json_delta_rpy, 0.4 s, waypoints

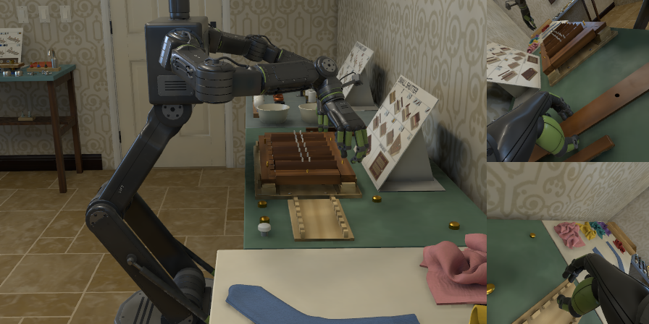R 484 -462 152, 0 0 -100, 50 -87 0, 32, tips 15 24 124, 24 70 125, 6 70 125, -10 40 67, -21 39 59. L 507 343 3, 0 -2 -100, -1 100 -2, 35, tips 15 -20 124, 23 -69 125, 6 -69 125, -10 -40 64, -21 -39 58. Base. Camera 245 -1896 588, -2 95 -30, 100 1 -2

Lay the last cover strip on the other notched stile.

{"right": {"position": {"x": 0.0, "y": -0.2, "z": 0.0}, "thumb": {"thumb_x": 0.1, "thumb_y": 0.0, "thumb_z": 0.0}, "index": {"index_x": 0.0, "index_y": 0.1, "index_z": -0.3}, "middle": {"middle_x": 0.0, "middle_y": 0.2, "middle_z": 0.1}, "ring": {"ring_x": 0.0, "ring_y": 0.1, "ring_z": 0.2}, "little": {"little_x": -0.6, "little_y": -0.1, "little_z": -0.3}}, "left": {"position": {"x": -0.5, "y": -0.2, "z": 17.8}, "rotation": {"roll": -0.2, "pitch": 0.0, "yaw": 0.0}, "grip": 0.21, "thumb": {"thumb_x": 2.1, "thumb_y": -24.2, "thumb_z": -5.8}, "index": {"index_x": -0.8, "index_y": 10.2, "index_z": -2.7}, "middle": {"middle_x": -1.2, "middle_y": 12.1, "middle_z": -4.0}, "ring": {"ring_x": 0.1, "ring_y": 0.1, "ring_z": -5.0}, "little": {"little_x": 0.3, "little_y": 0.0, "little_z": -3.9}}, "base": {"forward": 0.0, "left": -0.1, "turn_left": 0.0}}
